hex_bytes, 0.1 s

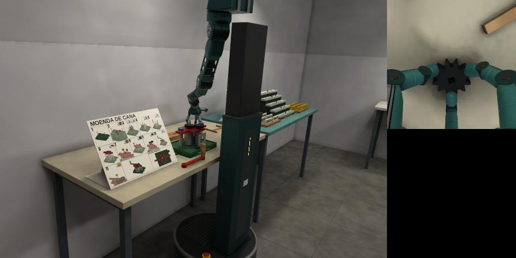R 30 559 2092, 1 100 0, -25 0 -97, 42, tips 0 -29 151, 26 15 151, -26 15 151. Base. Camera 576, 1 27 96, 100 -4 0

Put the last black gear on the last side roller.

7EC8387B28007FF7D7D08800800800800800800800800800800800800
